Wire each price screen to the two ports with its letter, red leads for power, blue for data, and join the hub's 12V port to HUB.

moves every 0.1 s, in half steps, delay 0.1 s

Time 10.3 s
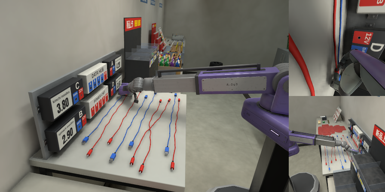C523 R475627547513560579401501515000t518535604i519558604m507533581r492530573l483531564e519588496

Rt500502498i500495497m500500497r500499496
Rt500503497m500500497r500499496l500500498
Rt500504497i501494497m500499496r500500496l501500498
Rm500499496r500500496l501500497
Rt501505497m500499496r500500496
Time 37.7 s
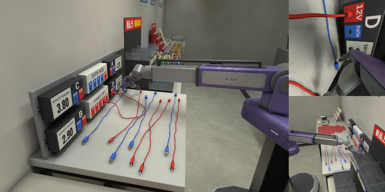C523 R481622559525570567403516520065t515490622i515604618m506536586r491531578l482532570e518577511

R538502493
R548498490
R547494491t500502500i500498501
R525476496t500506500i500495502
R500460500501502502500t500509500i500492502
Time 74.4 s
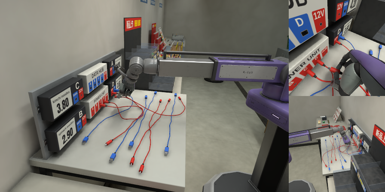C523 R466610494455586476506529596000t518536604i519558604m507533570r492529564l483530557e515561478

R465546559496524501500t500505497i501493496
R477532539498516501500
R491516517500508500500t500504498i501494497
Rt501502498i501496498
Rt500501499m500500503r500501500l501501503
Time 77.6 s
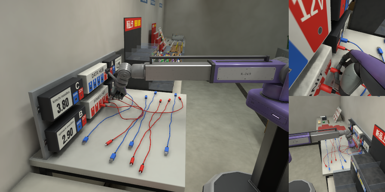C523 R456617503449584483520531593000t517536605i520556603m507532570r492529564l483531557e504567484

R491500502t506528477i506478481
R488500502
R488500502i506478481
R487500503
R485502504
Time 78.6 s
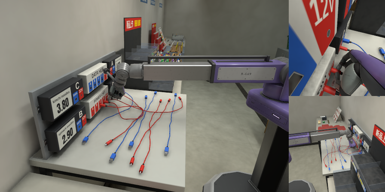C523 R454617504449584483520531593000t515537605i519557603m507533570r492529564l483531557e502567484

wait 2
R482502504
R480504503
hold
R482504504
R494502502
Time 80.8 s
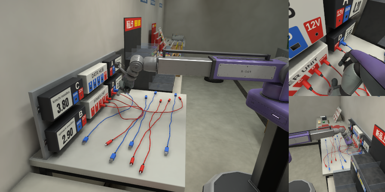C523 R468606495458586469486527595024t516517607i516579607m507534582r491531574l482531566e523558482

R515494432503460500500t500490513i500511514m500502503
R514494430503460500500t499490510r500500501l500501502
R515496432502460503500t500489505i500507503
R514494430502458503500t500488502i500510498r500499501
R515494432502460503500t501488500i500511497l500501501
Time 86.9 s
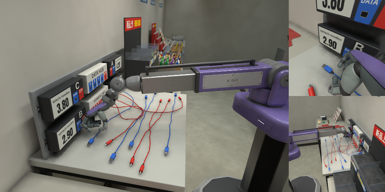C523 R452620425509589455400507493012t517526604i517569605m507536586r492531578l481532570e500573454

R500500497500504500500t500499499i500498499
R500506490500516500500t501501499i501496498m500499499r500500498l501500499
R498514481500526500500t500501500i500499500m500500501r499500500l501500501
R497518477500532500500t500501500i500499500m499500500l501500500
R494524477500532500500t500501500i500502501m500500501r500500501l500500501
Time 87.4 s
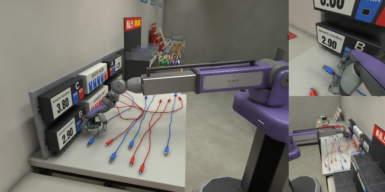C523 R452622423504589454400507505008t517528604i518566605m507536586r491531578l482532570e503575448

R495530478500526500500
R496530482501516502500
R500518490
hold
hold
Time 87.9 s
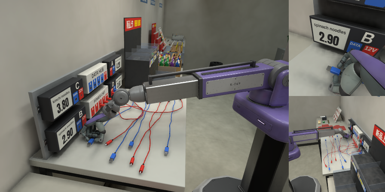C523 R450628418496589455403507521008t517529604i518567605m507536587r491531578l482532570e505580442

Rt500502500i500498500
Rt500505501i500496500
Ri500496500
Rt500504500i500496500
R501500502i500496500
Ri500496499
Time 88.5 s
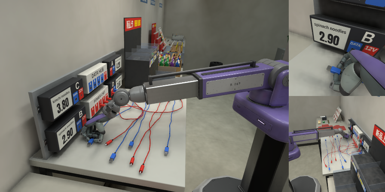C523 R450628418496589455402507521001t517533604i518563604m507536587r491531578l482532570e505580442

Rt500498500i500499500r500500499
Rt500501498i500498498m500500498r500500498l501500499
Rt501504497i501496498m500498496r500499496l502499496
Rt501505497m500498496r500499496
Rt500504499m500498496r500499496l502499496
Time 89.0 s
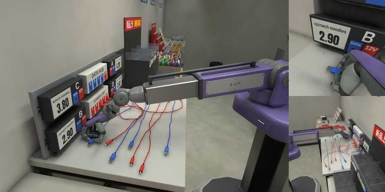C523 R450629418496589455402507521000t518534603i519560603m507535584r492531576l483531567e505580442

Rt499501500i500497500m500498496r500499496l501499496
Rm500498496r500499496
Rt500501499i500497499m500499496r500499496l501500498
Rr500499496l500501498
hold
Rm500501498r500500497
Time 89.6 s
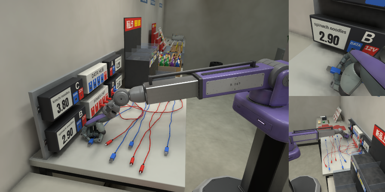C523 R450628418496589455402507521000t518534604i519560604m507533577r492529569l483531561e505580442

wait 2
R508470504500506500500t500502499i501496498l501500501
R513440510500514500500t500503498m500499498r500500497l501500499
R517426528500524500500t500504498i501495497m500499496r500500496l501500498
R516432546500532500500m500499496l501500497
R517446563500538500500i501494497m500500496r500500496
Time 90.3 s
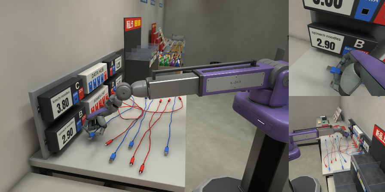C523 R452618422491589456406507532000t518535604i519560604m507533574r492529567l483531559e510570442

R515456570500542500500t500505497i501493496r500500496
R517462573500542500500t500506497i501492496m500500498l500500499
R518462575501542502500t501507496i502491495
R521462575501542502500t501508495i502490494
R522462572500542500500t501510495i502489494
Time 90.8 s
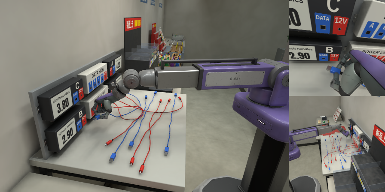C523 R456607439476589461423506563000t518535604i519560604m507533570r492529564l483531557e517561447

R523462574502542499500
R523462574502542499500
R523462574503542500500t501510494i502490494
R523464574502542499500
R522464572502542499500
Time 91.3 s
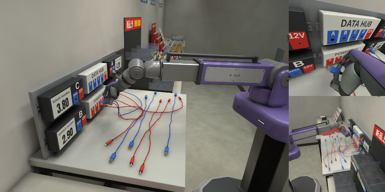C523 R461598458464589473450506587000t518535604i519559604m507533570r492529564l483531557e521554452

R522462572502544499500
R522462572502542499500
R520462573502542499500
R520464573502542499500
R516466572502542499500
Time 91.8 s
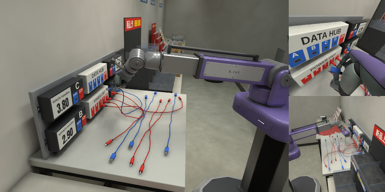C523 R466589477457589488485506599000t518535604i519559604m507533570r492529564l483531557e520546457

R504472566502542499500
R484482556500542500500
R463496540500536500500
R454504526502528499500t501508495i502491495
R469506512502516499500t500504497i501495497m500500499
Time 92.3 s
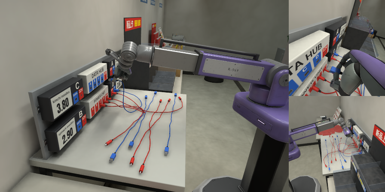C523 R462584491455589503519506598000t518535604i519559604m507533570r492529564l483531557e506543461

R488502504t500503498i501496498
R500498500500502500500
hold
hold
R491498505497496500500
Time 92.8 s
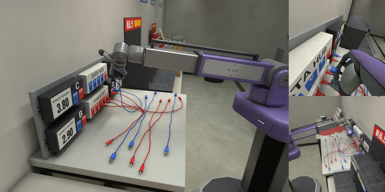C523 R459585491456590506524505597000t518535604i519560604m507532570r492529564l483531557e503543461

R481498508496492498500
R481498508496492498500
R488498504
R491498502
R491498502
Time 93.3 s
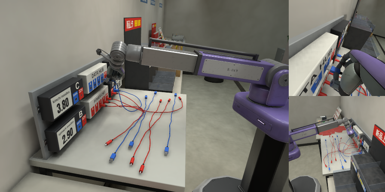C523 R455585492457590502520508598000t518535604i519560604m507532570r492529564l483531557e499542463

R492498503
R491500505t500504497i501493496
R491500502t500505497i501492496
Rt501506496i502491495
Rt501507496i502490495
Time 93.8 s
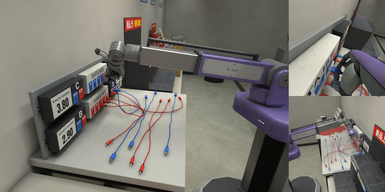C523 R454585493457590502520508598000t517535604i519560604m507532570r492529564l483531557e498542464

Rt501508495i502489494
Rt502509495i502489493
Rt503516490i504483488m500500502r499500500l501500502
R494500502t504524483i506477480
R491500502i506477480m500500501l501500501
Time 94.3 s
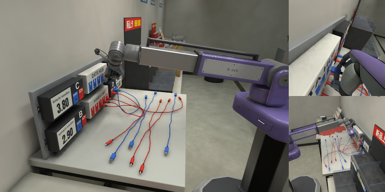C523 R454585493457590502520508598000t517535604i519559603m507532570r492529564l483531557e498542464

R488500502t505526481i506476480r500500498
R486500501m500500499
R484502502
R484502502
hold
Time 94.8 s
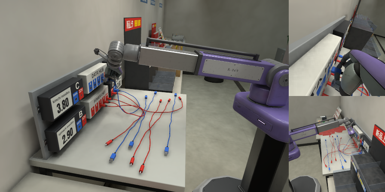C523 R453585493457590502520508598000t516536604i519560603m507532570r492529564l483531557e497543464

hold
R483502501
R481502502
R481502502
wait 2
R496500501
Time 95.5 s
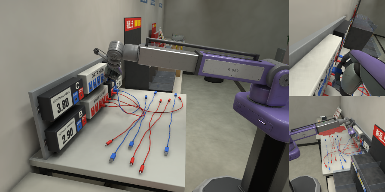C523 R452585493456590502520508598000t515536604i519560604m507532570r492529564l483531557e496542464

R507498499t505520487i505480485r500500499
R509498498t501507496i501493496
R507498499t498500499i500501500r499500500l499500500
R507496499t498499499i500501500r499500500l499500500
R508498501i500501500r500500499l501500500
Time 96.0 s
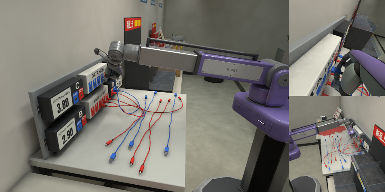C523 R453585493457590502520508598000t515535604i518562604m507532570r492529564l482531557e498542464

R510498500t499499500r501500500l501500500
Rt500497501i500502500
Rt499496501i499503500
Rt499496499
Rt501498499m500501505r499500503l500500502
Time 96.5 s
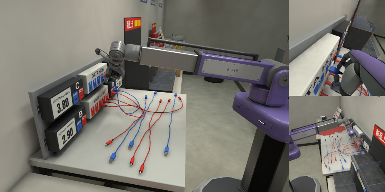C523 R455585493457590502520507598003t514531605i518565604m507532570r493529564l483531557e499542464

Rt502500499m500502509r499499505l500500508
Rt503500500r499501509l500499508
R507498499l500501509
R517502499m499501506l500501504
R522504498t501503500i500497500m499502508r499502505l500502506
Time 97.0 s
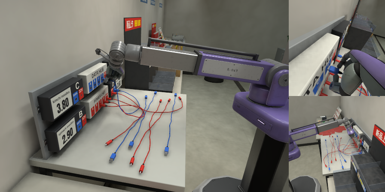C523 R456585493457590502520507598005t517530604i518565604m507534580r492530574l482531566e500542464

R517502499t501505500i501496500
Ri501496500
Rt500503500i501495499
Ri501495499
Rt499501500i500495499
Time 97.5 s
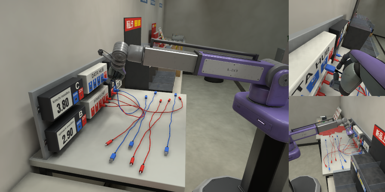C523 R458586492457590502520507598000t518535604i519559604m506536586r491531578l482532570e502543463

Rt500502500i500496499
Rt500503500i500496499
Rt501504500i501496499
Rt500500499i500499499
R500498500t501506496i501494496m500499498r500499497l501500499
R497498500t501511493i502489493m500498496r501499496l501499496
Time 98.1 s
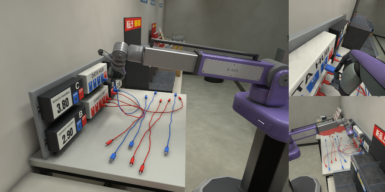C523 R458586492457590502520507598000t517537604i519555603m506536586r491531578l482532570e502543463

R493498501t502514491i503487490m500498496l502499496
R488498502t502514491m500498496r500499496l502499496
R484500502i503488491m500498496r500499496l502500496
R481502502m500499496r500499496l501499496
R477502503m500499496r500499496l501499496
